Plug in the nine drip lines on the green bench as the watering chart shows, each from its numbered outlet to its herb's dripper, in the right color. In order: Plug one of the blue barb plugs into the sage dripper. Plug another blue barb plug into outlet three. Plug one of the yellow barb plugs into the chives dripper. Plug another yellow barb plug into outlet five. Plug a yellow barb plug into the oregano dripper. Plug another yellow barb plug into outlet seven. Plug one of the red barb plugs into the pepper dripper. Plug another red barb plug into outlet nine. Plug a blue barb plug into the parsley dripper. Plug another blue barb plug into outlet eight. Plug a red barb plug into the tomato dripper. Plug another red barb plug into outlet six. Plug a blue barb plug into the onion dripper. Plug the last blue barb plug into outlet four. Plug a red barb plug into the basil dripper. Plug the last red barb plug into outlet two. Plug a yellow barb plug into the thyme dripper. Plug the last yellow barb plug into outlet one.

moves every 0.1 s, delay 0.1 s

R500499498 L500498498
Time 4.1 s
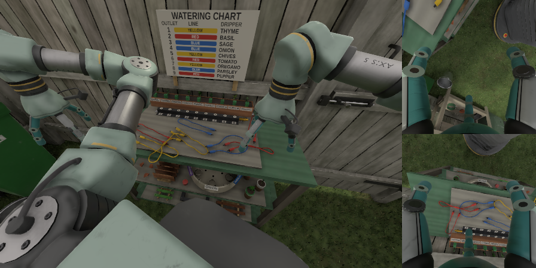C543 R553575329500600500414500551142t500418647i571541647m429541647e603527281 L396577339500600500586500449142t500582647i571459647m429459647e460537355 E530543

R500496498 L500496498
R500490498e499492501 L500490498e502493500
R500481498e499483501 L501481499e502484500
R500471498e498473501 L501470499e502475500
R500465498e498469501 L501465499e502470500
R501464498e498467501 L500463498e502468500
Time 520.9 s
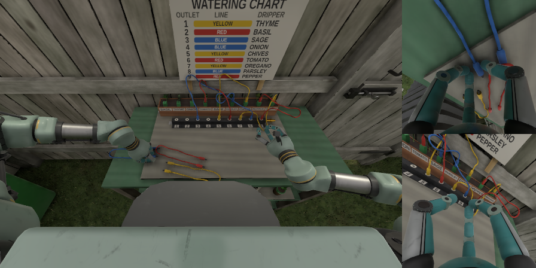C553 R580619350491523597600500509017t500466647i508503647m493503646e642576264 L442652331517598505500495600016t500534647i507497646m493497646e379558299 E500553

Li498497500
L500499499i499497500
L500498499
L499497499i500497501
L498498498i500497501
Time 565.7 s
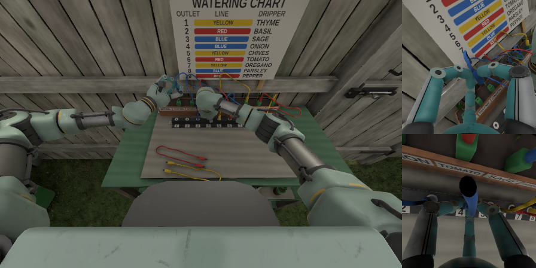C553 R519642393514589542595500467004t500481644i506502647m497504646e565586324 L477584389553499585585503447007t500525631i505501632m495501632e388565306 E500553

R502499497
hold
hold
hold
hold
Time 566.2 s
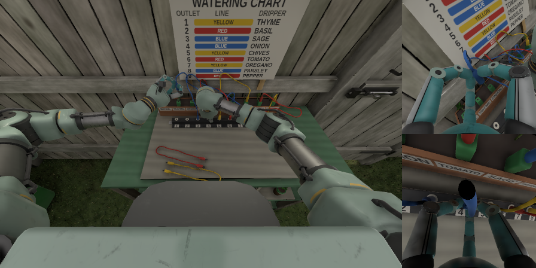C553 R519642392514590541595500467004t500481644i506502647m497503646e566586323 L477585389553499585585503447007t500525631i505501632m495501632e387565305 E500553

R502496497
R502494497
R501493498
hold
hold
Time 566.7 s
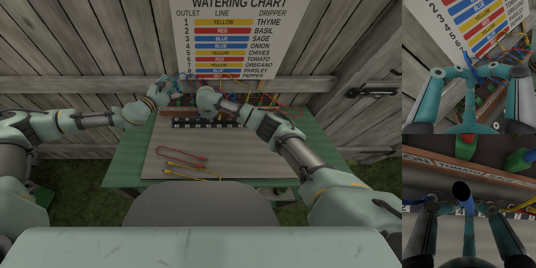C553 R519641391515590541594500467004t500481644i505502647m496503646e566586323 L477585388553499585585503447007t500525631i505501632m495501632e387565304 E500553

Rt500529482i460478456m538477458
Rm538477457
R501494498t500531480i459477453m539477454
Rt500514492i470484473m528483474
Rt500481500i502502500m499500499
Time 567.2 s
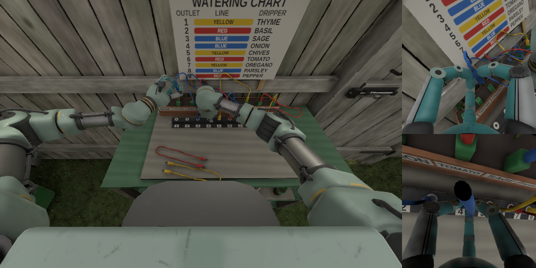C553 R519641391515590541594499467004t500480644i505502647m496503647e566585323 L477584388553499585585503447007t500525631i505501632m495501632e387565304 E500553

Rt500483498
Rt500484497i501503500
Rt500492500
Rt500500502
Rt500504503
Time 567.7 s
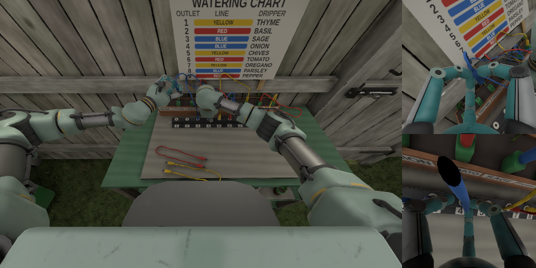C553 R519640392515590541594500467020t500461643i508503647m494503646e566585324 L477584389553499585585503447007t500525631i505501632m495501632e387565305 E500553

Rt500505503
hold
hold
hold
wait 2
R502498491
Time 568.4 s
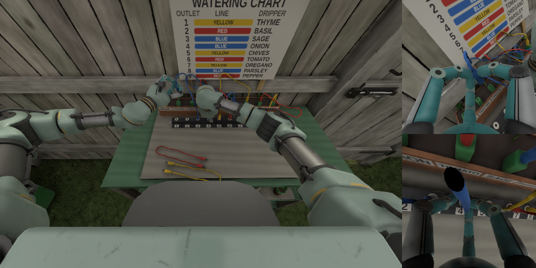C553 R519640392515590541594500467017t500466647i508503647m494503646e566585323 L477584389553499585585503447007t500525631i505502632m495501632e387565305 E500553

R502496483
R498492471
R494487465501499500500 L502499500
R496480464506494500500 L506505506500499500500
R502474467513487500500 L510513514499497500500
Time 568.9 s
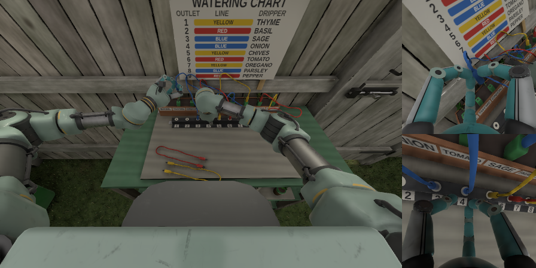C553 R518638384514590542595500468017t500466647i508503647m494503646e569586323 L477584389553499585585503447007t500525631i505502632m495501632e387565305 E500553

R514471470520483500500 L516524524497494501500
R524472470524481500500 L522532531496491502500
R537473468528482501500 L525538534495489503500
R547475465529484501500 L525542535495488503500t500491496i479507481m520508481
R557476464530487502500 L523544533495489502500t500489494i477509477m522509478
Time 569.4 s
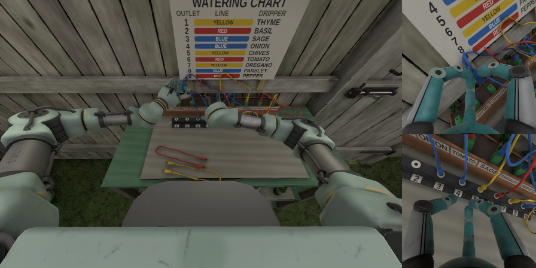C553 R524628373503574567599506490017t500466647i508503647m494503646e587588317 L483595399545504589589503455007t500525631i505502632m495501632e397570312 E500553

R563478463528489502500 L521545532496490502500t500487493i476510474m524510475
R568481464526492502500 L517543528497493502500i475510473m525511474
R570484466523494502500 L513539525498495501500t500487493
R571487468521496501500 L508532521
R571489469519498499500 L504525517t500488494i476509476m523510476
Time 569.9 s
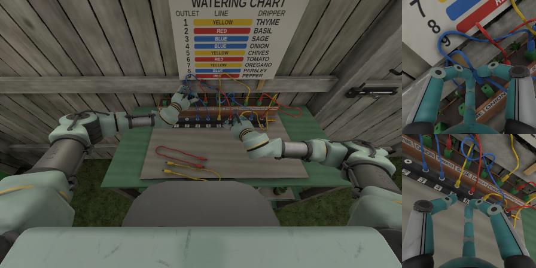C553 R548620361492547588599509504017t500466647i508503647m494503646e618588297 L490612411535509593593503464007t500524631i505502632m496501632e413580319 E500553

R572491470519498497500 L502517513t500490494i477508477m522509478
R570493472517498495500 L500512508
R561497476515498494500
R549499481511498494500 Lt500490495i477509478
R531500487 L499500500
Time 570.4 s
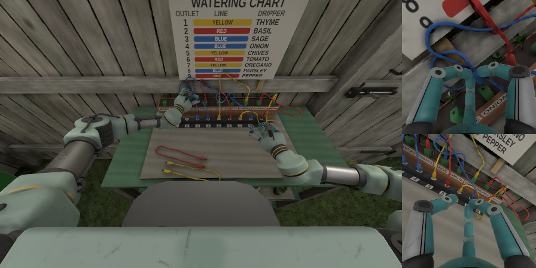C553 R574617351491526596600503508017t500466647i508503647m494503646e639579271 L491618416534509593594503465007t500524630i505502632m496501632e420585320 E500553

R516499493504499497500
R505499497
hold
hold
hold
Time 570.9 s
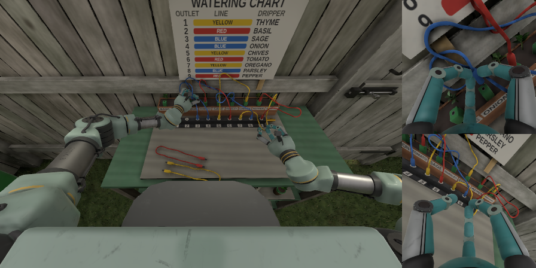C553 R580617349491522597600500509017t500466647i508503647m494503646e643575263 L491619416534509593594503465007t500524631i505502632m496501632e420585320 E500553

hold
hold
L498498499
R498499500 L497498499
hold
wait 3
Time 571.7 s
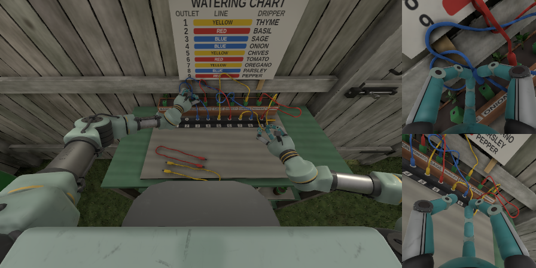C553 R580618349491522597600500509017t500466647i508503647m494503646e642575264 L490619416534509593594503465007t500524631i505502632m496501632e420585320 E500553

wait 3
L497502498
L496506497
L495508499
L497508500
L498507501
R499498499 L499506500
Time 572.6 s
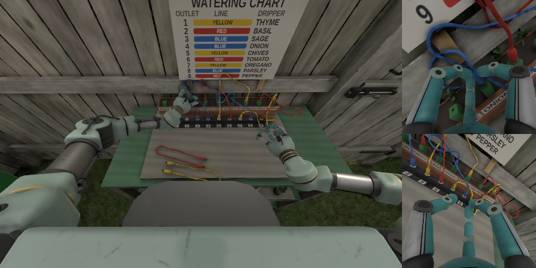C553 R580618349491522597600500509017t500466647i508503647m494503646e642575264 L489621416534509593594503465007t500524630i505502632m496501632e420586319 E500553

L499504499
Lt500488493i475510474m523510475
Lt500487493i474510473m524511474
hold
L499502499
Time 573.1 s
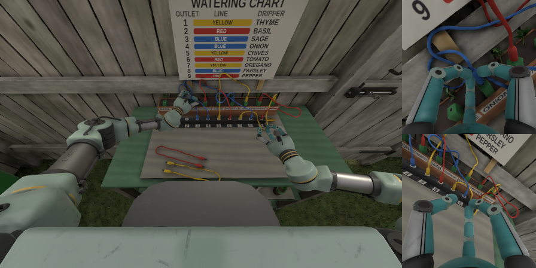C553 R580617349491522597600500509017t500466647i508503647m494503646e642575264 L489622417534509593594503465007t500524630i505502632m496501632e421587320 E500553

hold
hold
L499501498
hold
hold
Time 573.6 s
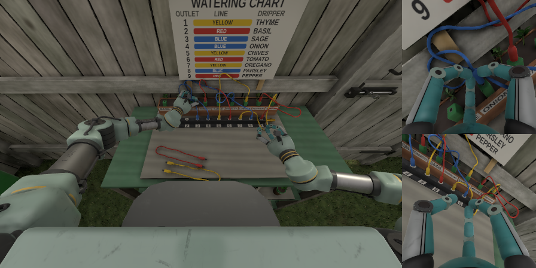C553 R580617349491522597600500509017t500466647i508503647m494503646e642575264 L489622417534509593594503465007t500524630i506502632m496501632e421587320 E500553

L499503498
hold
L499504497
L499504498
L499505498
L499505499
hold
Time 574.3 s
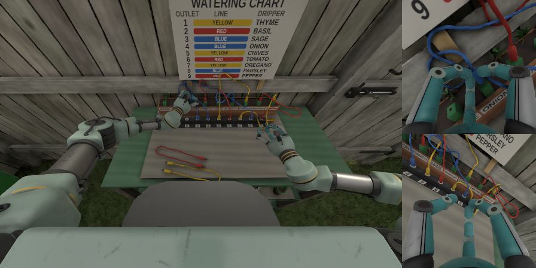C553 R580617349491522597600500509017t500466647i508503647m494503646e642575264 L489622417534508594594503465007t500524630i506502632m496501632e421587319 E500553

hold
L499504498
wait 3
L498506498500500500500
L498508498
L498510498
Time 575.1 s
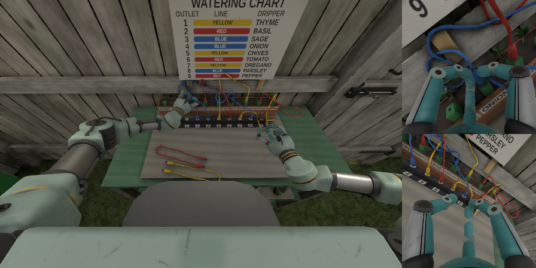C553 R580617349491522597600500509017t500466647i508503647m494503646e642575264 L489623417534508594594503465007t500524630i506502632m496501632e421588320 E500553

L498512498500500500500
L498513498
L497513498t500487492
L497513498
Lm524510473
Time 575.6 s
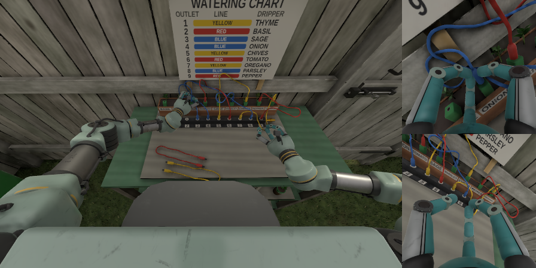C552 R580617350491522597600500509017t500466647i508503647m494503646e642576265 L489624418534507594594503465007t500524630i506502632m496501632e422589320 E500553

L498509499
L499509499
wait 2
L499508498
L498507498
L498504498
L498502498
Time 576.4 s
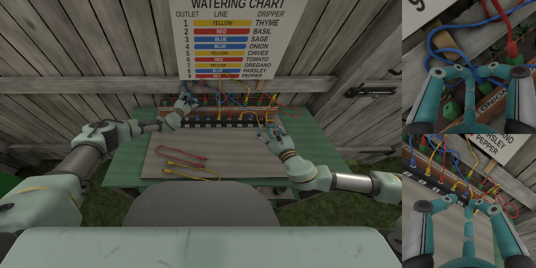C552 R580617350491522597600500509017t500466647i508503647m494503646e642576265 L489625418534507594594502465007t500524630i506502632m496501632e422590320 E500553

hold
hold
L499502499
hold
hold
L499499499
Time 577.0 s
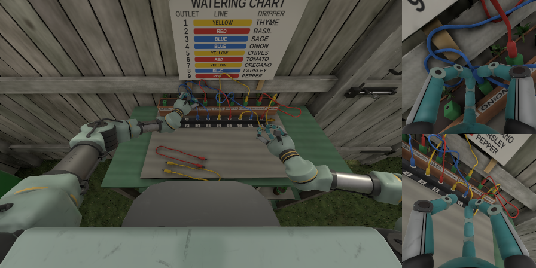C553 R580617350491522597600500509017t500466647i508503647m494503646e642575264 L489624417534508594594502465007t500524630i506502632m496501632e422589319 E500553

L499496499
L499495499
hold
Lt500488494i475509475m523510476
Lt500492496i479507481m519508481
Lt500490495i477508478m521509478
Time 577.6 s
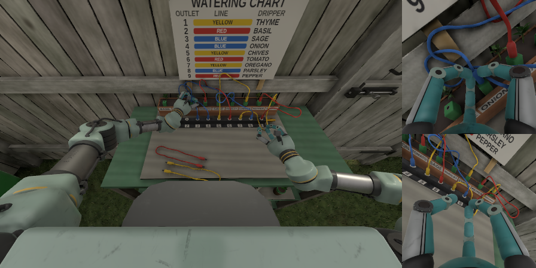C553 R580617349491522597600500509017t500466647i508503647m494503646e642575263 L489624416534508594594503465007t500525630i505502632m496501632e421588318 E500553

L499496499t500487493i475509474m523510475
Lt500494503i489501499m510502500
Lt500497509i492500502m508501502
Li493499502m507501502
Lt500498505i495499502m505500502
Lt500497503i496499503m504500503
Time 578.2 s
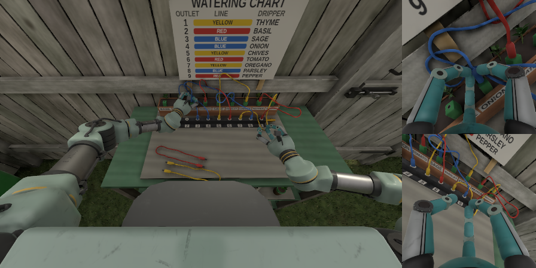C553 R580617349491522597600500509017t500466647i508503647m494503646e643575264 L489623416535508593594503465008t500525638i506500639m495499638e421588319 E500553

Li497498503m503500503
Li498498503m501499503
Li500497504m500499503
hold
hold
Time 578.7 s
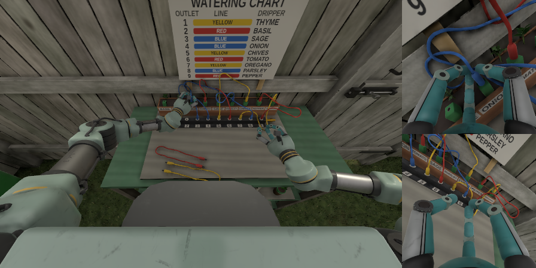C553 R580618349491522597600500509017t500466647i508503647m494503646e642575263 L489623416534508594594503465009t500522642i507498645m493497645e421588319 E500553

Li499499500
hold
hold
Lt500502503
Lt500504503
Lt500506503
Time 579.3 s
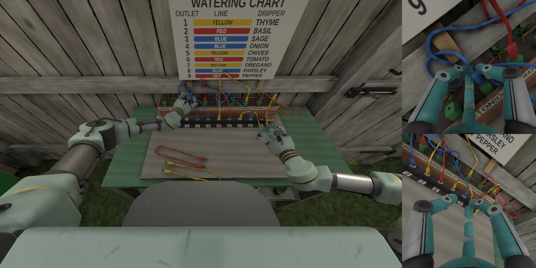C553 R580618349491522597600500509017t500466647i508503647m494503646e642575264 L489623416534508594594503465010t500523643i507496647m493497646e421588319 E500553

Lt500504501
Lt500505501
Lt500505501
Lt500505502
Lt500504501
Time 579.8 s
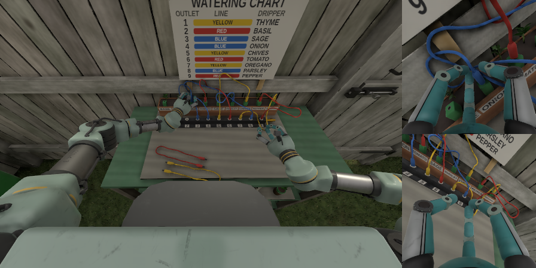C553 R580617349491522597600500509017t500466647i508503647m494503646e642575264 L489624416534508594594503465015t500530645i507496647m493497646e421588319 E500553

Lt500503501
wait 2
L495497489
L490496478
L485492465
L482488456
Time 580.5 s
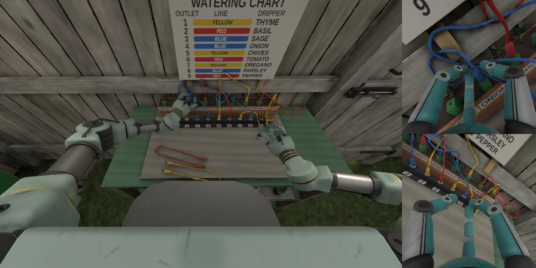C553 R580618349491522597600500509017t500466647i508503647m494503646e642575263 L488623413534508594594503465017t500533646i507496647m493497646e419588318 E500553

L481484450
L480483447
L480483445
L480484445e462494477
L480485445
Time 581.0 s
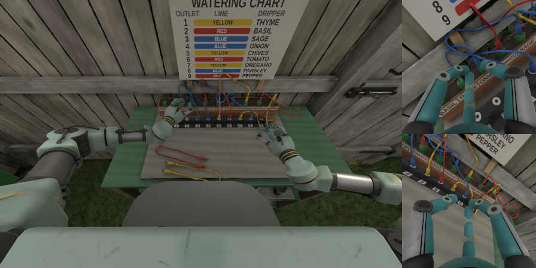C553 R580617349491522597600500509017t500466647i508503647m494503646e643575264 L481618395534508594594503465017t500534647i507496647m493497646e404587311 E500553

L480485446499502499500
L485489455495510491500
L490492465489520483500
L496496474483527477500
L499499479480529476500
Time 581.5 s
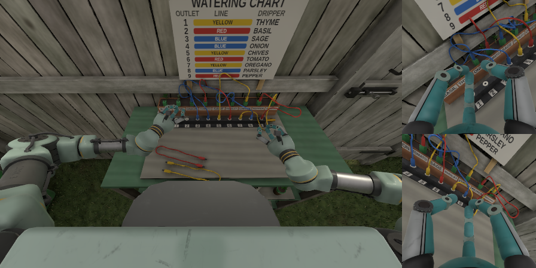C553 R580617349491522597600500509017t500466647i508503647m494503646e643575264 L475614377545510589589491455017t500534647i507496647m493497646e389583301 E500553

L500500483480526480500
L501502485481523484500
L501501487483519487500
L501503487481517489500
L500503487478515491500e503541474
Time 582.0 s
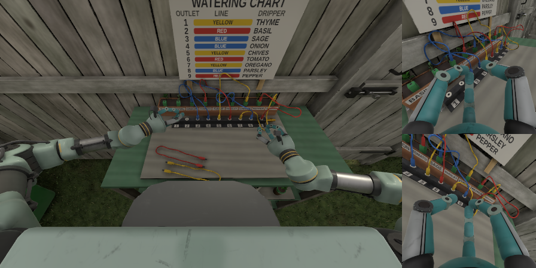C553 R580617349491522597600500509017t500466647i508503647m494503646e643575264 L477614371574514566565458437017t500534647i507496647m493497646e381582292 E500553

L500504486474515493500e505530483
L502503483469514494500e503508498
L506501480464514495500
L509502478459511498500
L509503478457506503500
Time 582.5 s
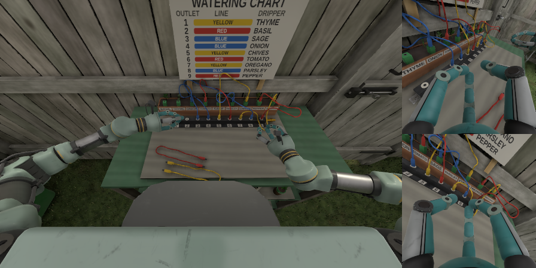C553 R580617349491522597600500509017t500466647i508503647m494503646e643575264 L478616365586528543549430448017t500534647i507496647m493497646e381590287 E500553

L510504478457500507500
L509504479460495511500
L509505480464491513500
L509505481467488515500
L510506482470484516500
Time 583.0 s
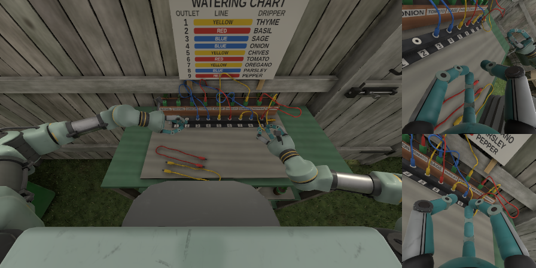C553 R580617349491522597600500509017t500466647i508503647m494503646e643575264 L482619356581554523557418490017t500534647i507496647m493497646e381575297 E500553

L511506482471481518500
L512507481470477520500
L514509479469474521500
L518513475469471522500
L523517469471469522500
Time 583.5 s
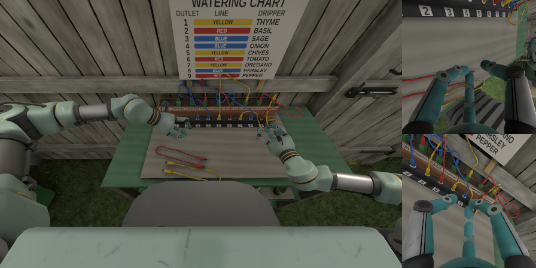C553 R580617349491522597600500509017t500466647i508503647m494503646e643575264 L486623349560579515571440536017t500534647i507496647m493497646e388562307 E500553

L531522461474469521500
L534523458477468519500
L531519463480465518500
L525513471482462517500
L517508480484463516500
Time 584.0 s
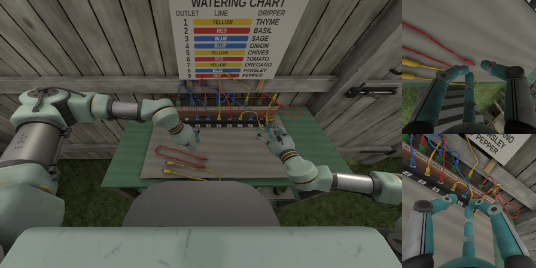C553 R580617349491522597600500509017t500466647i508503647m494503646e642575264 L496631335532594505557476578017t500534647i507496647m493497646e407560321 E500553

L513507485486467513500
L511510489491478509500
L510512491
L508512493498495502500
L506509495
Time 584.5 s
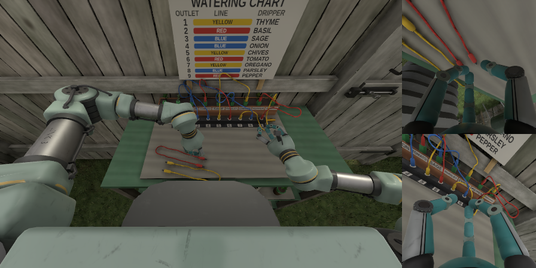C553 R580617349491522597600500509017t500466647i508503647m494503646e642575264 L501636330517598500530495595017t500534647i507496647m493497646e421562327 E500553

hold
hold
hold
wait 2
L500512499t500505499i498501496m502500495
L501526498501499499500t500505494i496502486m503501486
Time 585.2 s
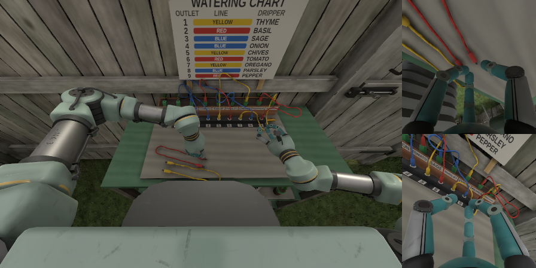C553 R580617349491522597600500509017t500466647i508503647m494503646e642575264 L502638329517598499528496596017t500534647i507496647m493497646e424564327 E500553

L501537498m503501487
L501539498t500501495
L500534499t500497494e506520497
L500528499e505517497
L499519499500500500500t500497496
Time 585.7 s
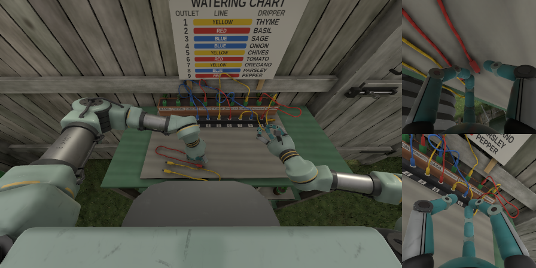C553 R580617349491522597600500509017t500466647i508503647m494503646e642575264 L503649329518598500528495596018t500537640i506498635m494498634e425572326 E500553

L499512499t500498497
L499506499t500497497
Lt500496497
Lt500496498
Lt500497499i498500499
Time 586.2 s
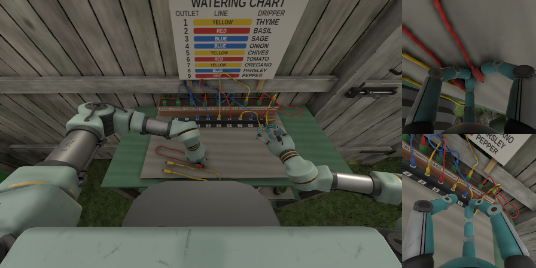C553 R580617349491522597600500509017t500466647i508503647m494503646e642575264 L503655329518598500528495596014t500532633i506498634m494498634e426575325 E500553

Lt500498500m502500499
hold
hold
hold
Lt500502501i497501497m503501497
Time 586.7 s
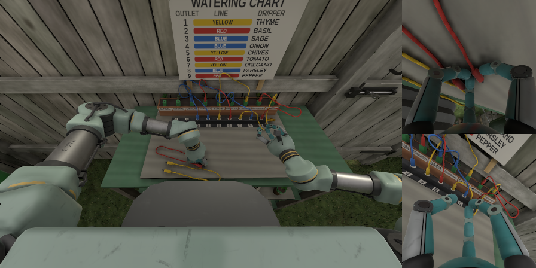C553 R580617349491522597600500509017t500466647i508503647m494503646e642575264 L503655329518598500528495596012t500529633i506498634m494498633e426575325 E500553

Lt500495498i489506490m511505490
Lt500499500i499500500m501499500
hold
Li495501496m505500497
Lt500492496i485506486m515506486
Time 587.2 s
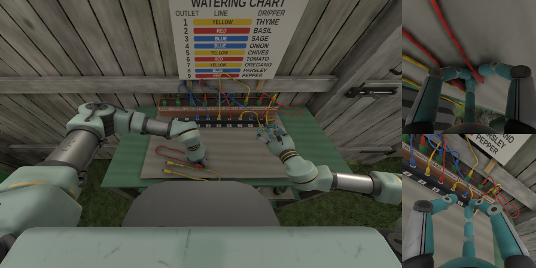C553 R580617349491522597600500509017t500466647i508503647m494503646e642575264 L503655329518598500528495596011t500528633i506499633m494499632e426575325 E500553

Lt500484491i477511475m523511476
Lt500487492i479509479m521509480
Lt500489494i480508480
Lt500490495i479508480
Lt500490496
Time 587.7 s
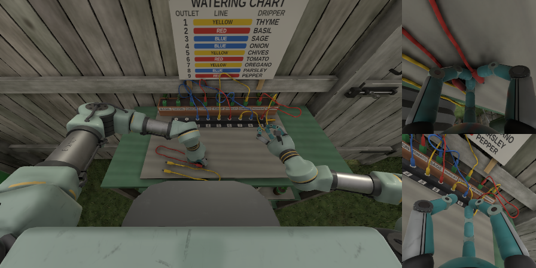C553 R580617349491522597600500509017t500466647i508503647m494503646e642575264 L503655329518598500528495596008t500525630i505501631m495500631e426576325 E500553

hold
L499498499
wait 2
L495485500502504498500
L491471501503510496500
L486452503505520493500
L482440504506529490500
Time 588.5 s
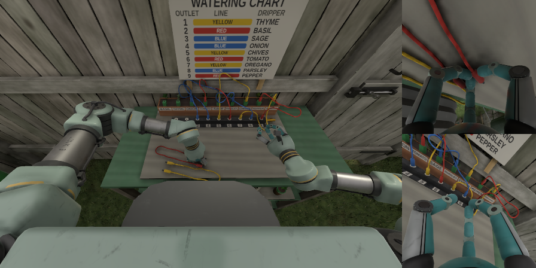C553 R580617349491522597600500509017t500466647i508503647m494503646e642575264 L502652329519598500531494595008t500525631i505501631m495500631e424573325 E500553

L480434505508537487500t500489494i478509478m522509479
L480434506510541485500t500487493i476510475m524510476
L482438506512542484500
L484441506514542482500
L485445505516541481500
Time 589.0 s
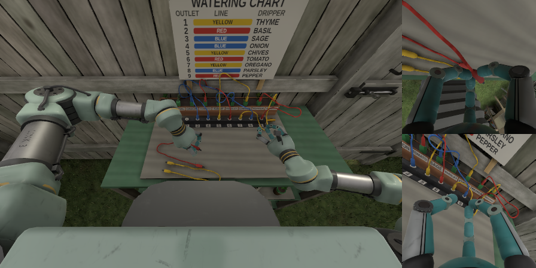C553 R580617349491522597600500509017t500466647i508503647m494503646e642575264 L496629332534594499566477571007t500524631i505501631m495501631e408558322 E500553

L485447506519540480500t500487493
L485450506522538479500
L486452505524536479500
L487454505527534478500
L487455504529532478500
